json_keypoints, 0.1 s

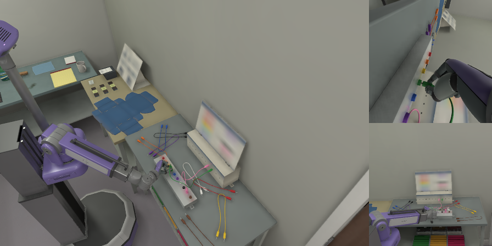R 620 -183 73, 88 2 -47, 2 100 8, 0, tips 13 42 121, 16 62 122, 7 33 70, -8 28 64, -17 31 56. Base. Camera 445 -1113 1392, 21 68 -70, 95 -32 -3
{"arm": {"points": [514.0, -185.7, 129.5, 619.4, -193.4, 71.8, 619.9, -173.4, 73.5], "thumb": [13.1, 41.7, 121.2], "index": [15.8, 61.6, 122.1], "middle": [6.7, 32.6, 69.8], "ring": [-7.7, 28.5, 64.1], "little": [-16.9, 30.8, 56.5]}, "base": [0.0, 0.0, 0.000]}

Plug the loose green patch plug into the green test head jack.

{"arm": {"points": [515.8, -187.3, 121.9, 620.8, -194.4, 63.5, 621.3, -174.3, 65.4], "thumb": [21.4, 78.5, 96.3], "index": [24.4, 20.8, 101.0], "middle": [6.7, 32.5, 69.3], "ring": [-7.9, 28.5, 63.7], "little": [-16.6, 31.0, 57.3]}}
